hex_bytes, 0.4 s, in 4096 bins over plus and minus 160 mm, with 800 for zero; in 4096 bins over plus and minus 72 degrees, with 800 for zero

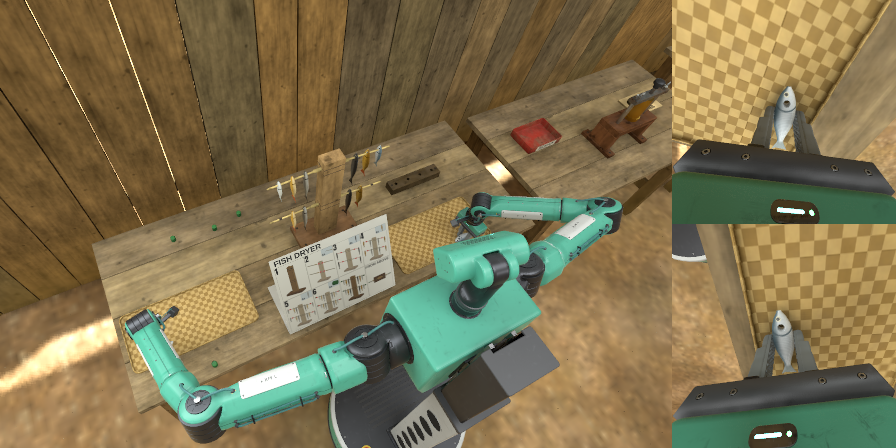R 611 1459 917, 0 100 0, -56 0 83, 26. L -448 1459 446, 1 100 0, 66 -1 -75, 26. Base. Camera 1481, 6 84 54, 100 -8 0

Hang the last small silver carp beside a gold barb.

83C8496647EF86F80ECB78BE7DF63F7EA86B80FCB8800800800
